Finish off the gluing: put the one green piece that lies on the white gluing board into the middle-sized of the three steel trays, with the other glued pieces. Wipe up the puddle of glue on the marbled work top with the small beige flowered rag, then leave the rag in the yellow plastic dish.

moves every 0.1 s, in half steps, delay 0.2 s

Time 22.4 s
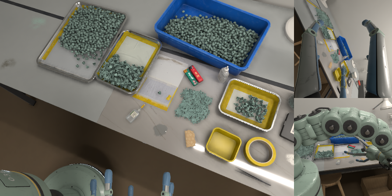C567 R481635252501516599600491500182t500400692i595469692m559581692r441581692l405469692e453579177

hold
R500502506500502503500t500506500i494502500m497495500r503495500l506502500
R500506514500506508500t500512500i489504500m493491500r507491500l511504500
R501512525499512516500t500511500i489503500m493491500r507491500l511503500
R502518532496518521500t500508500i490503500m494491500r506491500l510503500
R504522540495520526500t500505500i490503500m494491500r506491500l510503500
R503522544495522528500t500505500i490503500m494491500r506491500l510503500
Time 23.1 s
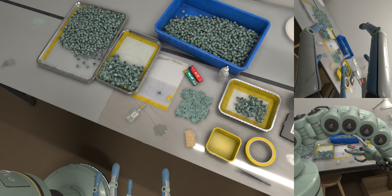C567 R482637257508517598600502491160t500413692i581474692m550569692r450569692l419474692e452578179

R501522545495522528500t500506500i490503500m494491500r506491500l510503500
R503522544495522528500t500508500i490503500m494491500r506491500l510503500
R503524544495522528500t500508500i489503500m494491500r507491500l511503500
R504522545495522528500t500509500i489503500m493491500r507491500l511503500
R503522544495522528500t500509500i489503500m493491500r507491500l511503500
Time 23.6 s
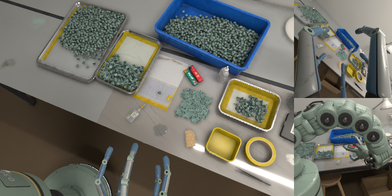C567 R484644269523524594592527471128t500425692i565479692m540555692r460555692l435479692e450576186

R504522545494522530500t500509500i489504500m493491500r507491500l511504500
R504520545495520528500t500509500i489504500m493491500r507491500l511504500
R503520547495522528500t500509500i489504500m493490500r507490500l511504500
R503524547495522528500t500510500i489504500m493490500r507490500l511504500
R504522545495522528500t500510500i488504500m493490500r507490500l512504500
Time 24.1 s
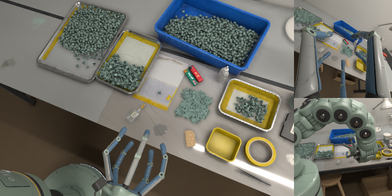C567 R486651282535536587571550451089t500442692i545485692m528538692r472538692l455485692e447575194

R504520545495522528500t500512500i488504500m493490500r507490500l512504500
R504520545495522528500t500512500i488504500m493490500r507490500l512504500
R506522547495522528500t500512500i488504500m492490500r508490500l512504500
R506522547494522530500t500513500i490503500m493491500r506491500l510503500
R503522547495522531500t500513500m496495500r504495500e504492556
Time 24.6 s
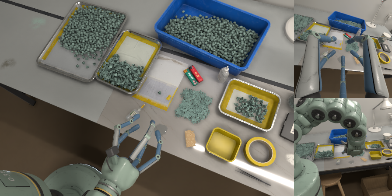C567 R488657292540547578548562438054t500459692i528491692m517524692r483524692l472491692e445576204

R504520548497522530500t500513500e507492562
R506522547495522528500t500506498i491503497m495493497r505493497l509503497e509488566
R506520547495524528500t500517493i474508489m484478489r516478489l526508489e513486573
R507522545495524528500t500504499i496501499m498497499r502497499l504501499e512480580
R511516555498522528500t500510498i492503497m495493497r505493497l508503497e517478593
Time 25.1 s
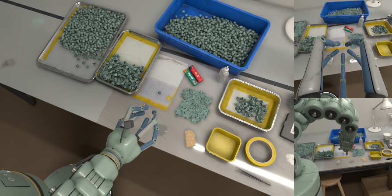C567 R488665303540562568515568429017t500479689i511497688m507509688r493509688l489497688e447574221

R514516552497522527500t500493504i514496505m508511505r492511505l486496505e517476596
R513520545494524527500
R510518545495522526500
R511516538495520520500e498494567
R511514529498518517500e511486573
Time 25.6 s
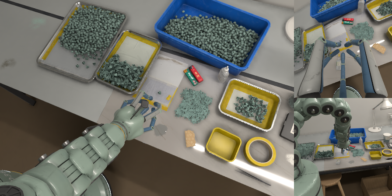C567 R489671316535573558483566427031t500478691i520493691m513517692r487517692l480493691e449570242

R513514526496514516500e519478582
R511514527496512516500
R509514522496512513500
R506508520499510510500
R503504511499508507500
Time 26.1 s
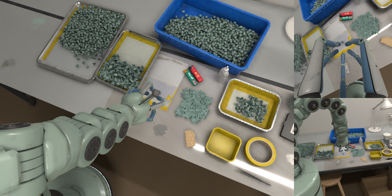C567 R491675323530580552464560429032t500477691i521493691m513518692r487518692l479493691e453565262

hold
hold
hold
hold
R506518511
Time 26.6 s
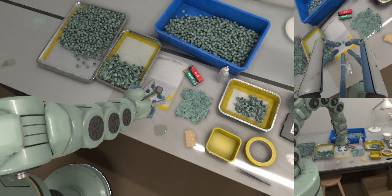C567 R491675324529581551460559430032t500477691i521493691m513518692r487518692l479493691e453565266

R512540522
R516556532
R518562536
R518554533
R515540525
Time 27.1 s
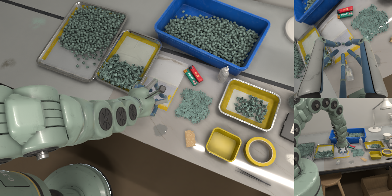C567 R494688331528581551460558429032t500477691i521493691m513518692r487518692l479493691e455575275

R512528517
R510524515
R507522513
R505520510
R504512507
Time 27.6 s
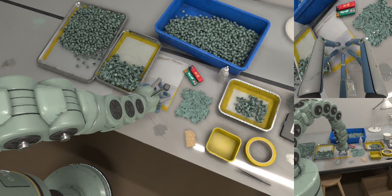C567 R497695335529581551460558430032t500477691i521493691m513518692r487518692l479493691e456584281

hold
hold
hold
R500502500
R500506500
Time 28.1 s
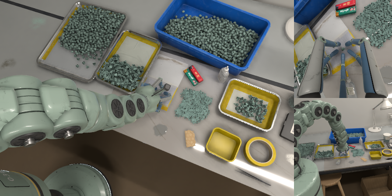C567 R497696336529581551460559430032t500477691i521493691m513518692r487518692l479493691e455585282

hold
hold
hold
R500502503t500503499i497501499m498498499r502498499l503501499
R500498506t500505498i494502498m497495498r503495498l506502498
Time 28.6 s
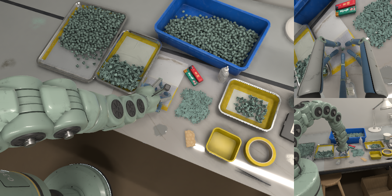C567 R497697336529581551460559430030t500477691i521493691m512517691r488517691l479493691e455586282

R500500506
Rt500502500i496501499m498497499
R500502500t500498502i502499502m501502502r499502502l498499502
R500504500t500501502i499500502m500500502r500500502l501500502
Rt500503501m499499502
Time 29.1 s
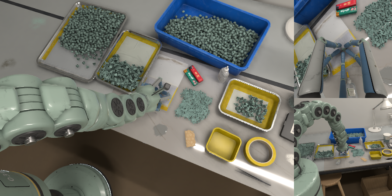C567 R497697337529581551460559430023t500481691i517495691m510514691r490514691l483495691e455586283

R500504500t500505500i496501500m498497500r502497500l504501500
Rt500504498i494502498m497496498r503496498l506502498
Rt500505498i493502498m496495498r504495498l507502498
R501502501
hold
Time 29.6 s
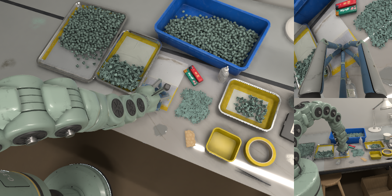C567 R497697337529581551460559430011t500487690i510497690m506509690r493509690l490497690e455587283

R500502500r501498500
hold
Rt500501500i498501499m499498499
Rr501498499l502501499
hold
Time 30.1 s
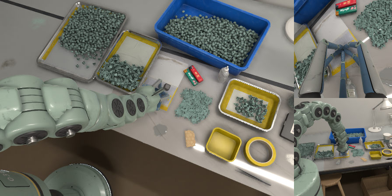C567 R497698337529581551460559430007t500489690i508498689m505507690r494508690l492497690e455587283

R500498500t500502500
R500492500
R500482500m499498500
R500470500i498501500r502497500l502501500
R500462500
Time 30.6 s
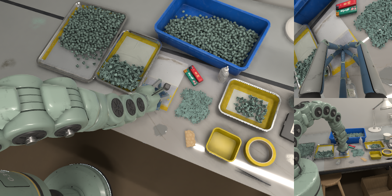C567 R497695337529581551460559430006t500490690i508498689m505507690r495508690l492497690e455585283

R500458500t500500501i502499502m501501501r499501502l498499502
R499462499t500503501i498501501m499498501r502498501l502501501
R499478499
R500492500t500505500i496501500m497496500r503495500l505502500
Rt500506500i495502500m497495500r504495500l505502500
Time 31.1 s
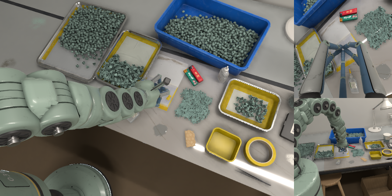C567 R497687337530581551460559430006t500491692i508497692m506508692r495507692l492497692e454577282

Rt500507499m496495499r504495499l506502499
Rt500507497i493502497m496494497r505493496l507502497
Rt500509496i490503496m494491496r507490495l510503496
R500500500t500505497i494502497m496494497r505494496l507502497
Rt500496498i504499498m502502498r498502498l497499498
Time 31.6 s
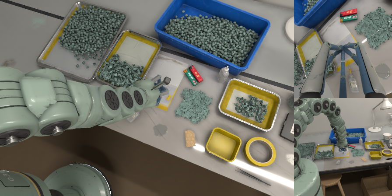C567 R497687337529581551460559430002t500493693i507498692m505506693r496506693l493498693e455576282

Rt500487499i513496499m507510499r493510499l488496499
Rt500487499i514496499m508511499r492511499l487496499
Rt500491500
Ri504499500r497504500
hold
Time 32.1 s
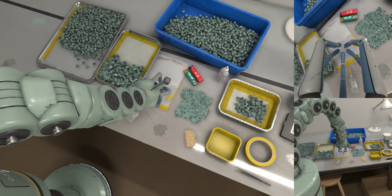C567 R497687337529581551460559430029t500479691i520493691m512517691r488517691l480494691e455576282

hold
hold
R504506501494500503500
R504514504489500506500
R503518506487498507500
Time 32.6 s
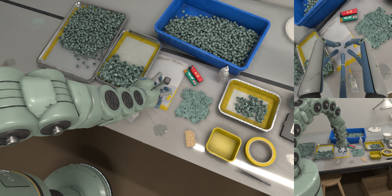C567 R498687337528583549459556428032t500478691i521493691m513518691r487518691l479493691e455576283

R500518508489498509500
R504518507490500507500
R504518507490500505500
R509514508493500502500
R509518508
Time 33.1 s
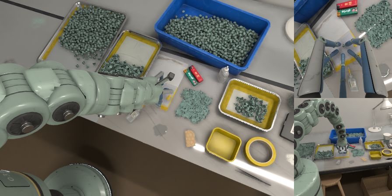C567 R498692338522589541457546422032t500478691i521493691m513518691r487518691l479493691e455580288

R507520507500502500500
R506520508
R505516510
R503508506
hold
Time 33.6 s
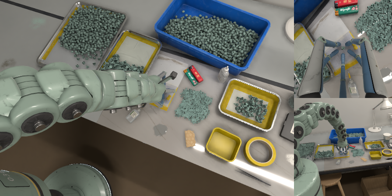C567 R500697340522589539456545422030t500478691i521493691m513517691r488517691l479493691e456585290

hold
R503500503
R504498504t500504499i495502499m497496499r503496499l506502499
R503500503
Rt500504499l505502499
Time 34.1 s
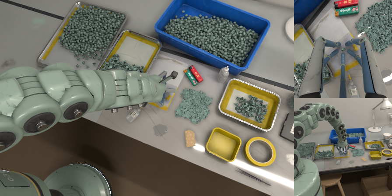C567 R500697340522589539456545422026t500480691i519494691m511515690r489515691l482494691e456585290

Rt500503499i497501499m498497499r502497499l503501499
Rt500502501i499500501m500499501r500500501l500500501
R500502500t500501500i498501500m499499500r501499500l502501500
Rt500498501i502499501m501502501r499501501l499500501
R500504500t500499501i501500501r499501501
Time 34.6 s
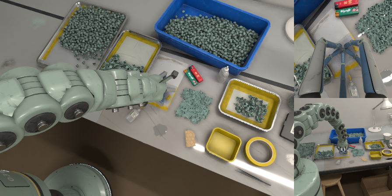C567 R500697340522589539456545422019t500484691i515495691m509513690r491513690l486495691e456586290

Rt500503499i496501499m498497499r502497499l504501499
R500504500t500501501i499500501m500500501r500500501l501500501
Rt500504501i497501501m499498501r502498501l503501501
Rt500503501i497501501m499498501r501498501
Rt500504500m498498501
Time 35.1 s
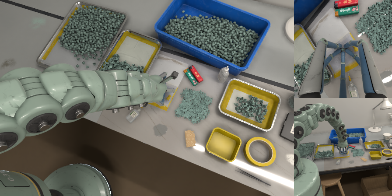C567 R500698340522589539456545422015t500486692i514496692m508511691r492511691l488496692e457586290

Rt500505498i494502497m497496498r503496498l506502497
Rt500505498i494502497m497496498r503495498l508502497
hold
Rt500503499
Rl504501499
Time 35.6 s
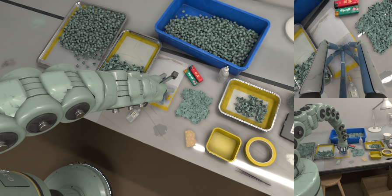C567 R500698340522589539456545422007t500490691i508498690m506508690r494508690l492497690e457586290

R500500500i498501500
R500492500m498497499
R500482500
R499470501l505502498
R499462501
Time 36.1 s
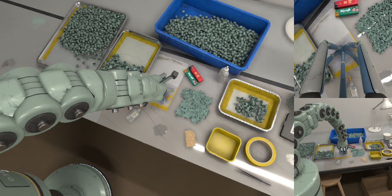C567 R500695340523589539456545422007t500491691i507498690m506508690r494508690l492497691e456585290

R500460500
R499464499
R500476500t500498500i503499501m502503501r500501501l498499500
Rr501498501
R503498500t500499501l498499501
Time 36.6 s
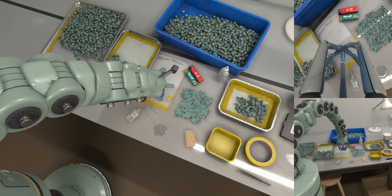C567 R500687341522589539456545422009t500490691i509497691m507509691r494508691l491497691e455576290

Rt500499501r503496501
Rr503496500l499500500
Rt500499500r503496500
Rt500505498i495502498m497496498r503496497l507502497
R500500500t500506498r503497497
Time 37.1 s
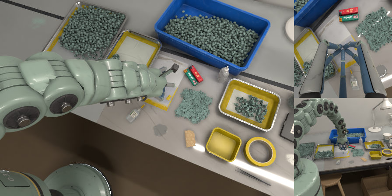C567 R500687340522589539456545422007t500488692i510497691m508511691r497504692l489496691e455576290

hold
Rm498497499
Rt500502501i499500501m500499501r500500501l502501501
Rt500503501i498501502m499499502l503501501
Rt500505500i497501501m498498501l504501500
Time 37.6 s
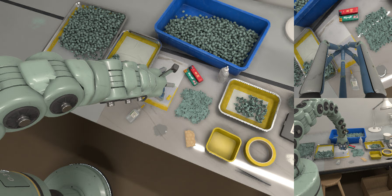C567 R500687340522589539456545422003t500491691i508497691m507509690r498503691l490497691e455576290

Rt500498499i502499500m500499500r496506500l499500499
Rt500492499i508497499m503504499r492510500l494498499
Rt500487499i513496499m506509499r490514500l489496499
hold
hold
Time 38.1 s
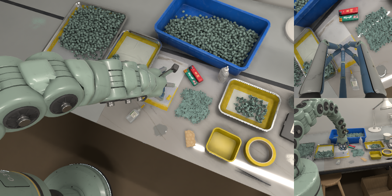C567 R500687340522589539456545422025t500481691i518494691m511515691r489515691l482494691e455576290

hold
hold
hold
R500518497t500501500i498501500m499499500r501499500l502501500
R497536494t500505499i493502498m496494498r504494498l507502498
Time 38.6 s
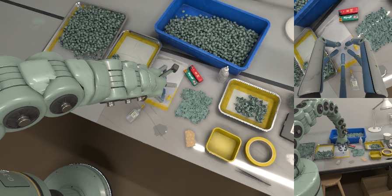C567 R500687340522589539456545422031t500478691i521493691m513518691r487518691l479493691e455576290

R497538497t500502500i498501500m499499500r501499500l502501500
R499530501t500502499i497501499m498498499r502498499l503501499
R500528503t500499500i502499501m501501501r499501501l498499501
R502524504t500499501
R502514504t500499501
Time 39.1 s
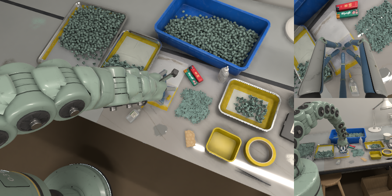C567 R500695340522589539456545422024t500482691i517495691m511515690r489514690l483495691e456584290

R500504503
hold
Rt500501500
Rt500505498i494502498m496495498r504495498l506502498
Rt500502500i498501500m499499500r501499500l502501500
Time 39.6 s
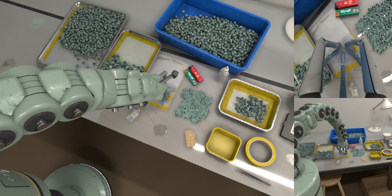C567 R500697341522589539456545422026t500481692i518494691m511515691r489515691l482494691e456586290

Rt500501500i498501500m499499500r501499500l502500500
Rt500503499i496501499m497496499r503497499l504501499
Rt500501500i499500500m500499500r500500501l501500500
Rt500504499i495502498m497496498r503496498l505502498
Rt500499501i502499501m501502501r499502501l498499501
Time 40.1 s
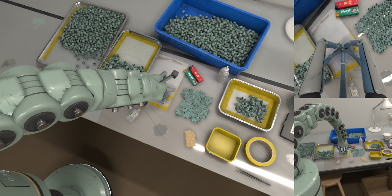C567 R500697341522589539456545422016t500485691i513496690m508511690r492512691l487496690e456586290

Rt500499500i500500501m500500501r501499500l500500501
R500502500t500502499i497501499m498497499r503496499l503501499
Rt500500501i501500500m500500501r500500501l500500501
Rt500503499i496501498m498497498r502497498l504501498
Rt500499501i502499501m501502501r498502501l498499501
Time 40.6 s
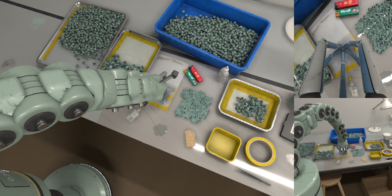C567 R500697341522589539456545422011t500487690i511496690m507509690r494509690l489496690e456586290

Rt500502499i498501500m498498499r502498499l503501499
Rt500503499i497501499m498497499r502497499l504501499
R500502500t500503501i499500501m499499501r501499501l502501501
Ri499500502m500499502r500499502l501500502
R500502500t500502502l501500502
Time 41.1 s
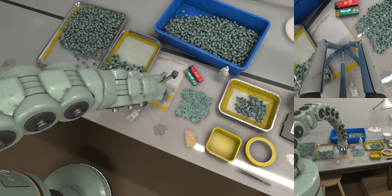C567 R500697341522589539456545422008t500489691i510497690m506508690r494508691l491497691e456586290

R500502500t500505500i496501500m498497500r502497500l504501500
Rt500503500i495502500m497496500r503496500l506502500
Rt500501499i495502500m500499500r500499500l501500500
Ri494502499
Rt500507497i494502497m496494497r504494497l507502497
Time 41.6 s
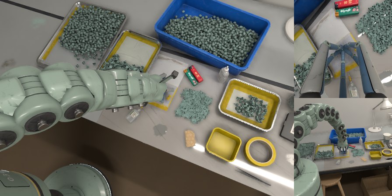C567 R500697341522589539456545422007t500490692i507498692m506508692r495507692l491497693e456586290

Rt500509497i494502497m494492496r506492496l511504496
Ri493502496
R500498500t500507498l510503496
R500492500
R501480501t500505498i495502497m495493497r505494497l508503496
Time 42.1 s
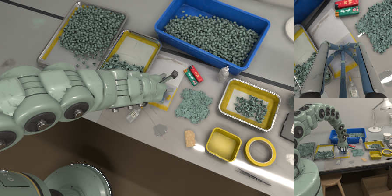C567 R500697341522589539456545422005t500492692i506498691m505507692r495507692l492497692e456586290

R499468501i495502498
R500460500
R499456499m496495498
R499466499
R500482500
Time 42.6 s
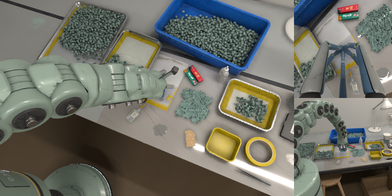C567 R500689341523589539457545422004t500492692i506498691m505507692r495507692l492497692e455578290

hold
R503500500
hold
Rr505493497l508504497
R499498504503500500500l508504497
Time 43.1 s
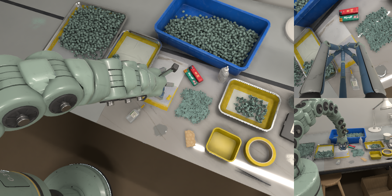C567 R500687341522589539456545422005t500492692i506498691m505507692r495507692l492497692e455576290

R489494520508496497500m495494497l508504497
R477492536511492494500l508504497
R466490548515492492500l508505497
R462492552517492491500l508505497
R461496556514492491500l508505497e477506522
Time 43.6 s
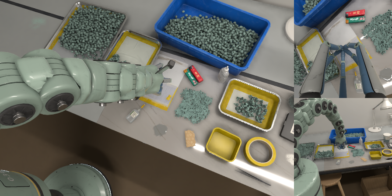C567 R495684350524584549462555425004t500492692i506498691m505507692r495507692l492497692e453576291

R457500569507490496500r505492496l508505496
R447504579501488499500l508505496
R439506591500486500500l508505496
R446508589499486501500l508506496
R450508588499488501500i494502497m495493496r506491496l509506496
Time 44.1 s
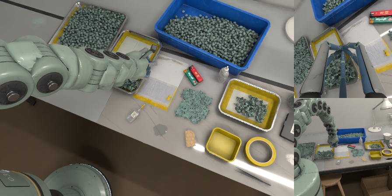C567 R483684368522581554471559424004t500492692i506498691m505507692r495507692l492497692e444578302

R450512585499488501500l509506496
R467526567493492502500l509506496
R487542543489498503500m495493497l509506496
R501538523490500502500l509506496
R504532507493500502500l508507496
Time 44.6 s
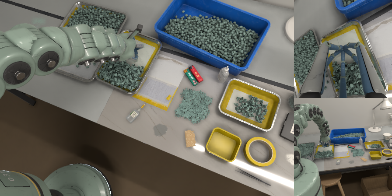C567 R472692386514586550476552418004t500492692i506498691m505507692r495507692l492497692e437588316

R504524501t500504499i495502498m496494497r505492496l508506497
R501522499t500503499i496501498m497495498r504494497l506504497
R503510500t500501499i499500499m499498499r501498499l502501499
Rt500500499i501500500m500501500r500501500l499500500
Rt500499500m501501500r499501500l499500500
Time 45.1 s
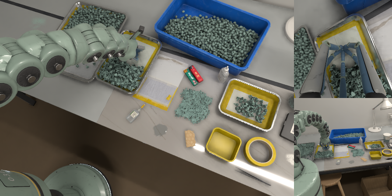C567 R472697387514587548475550417006t500491692i507498691m505507692r495507692l492497692e436595318

Rt500498500i502499500m501501500r499502500l498499500
Rt500498500i502499500m501502500r498502500l498499500
Rt500495500i505498500m503504500r497504500l495498500
Rm502502499l496499499
Rt500498499r499501499l498499499
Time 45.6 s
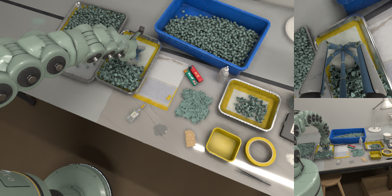C567 R473697387514587548475550417015t500486692i511496691m508511692r492511692l487496692e436595318

Ri502499500
Rt500498500i503499500m501502500r499501500l498499500
R500498500t500496500i504499500m502503500r498503500l496499500
R500496500t500497500l497499500
R500494500t500497500i503499500m502503500r498503500l498499500
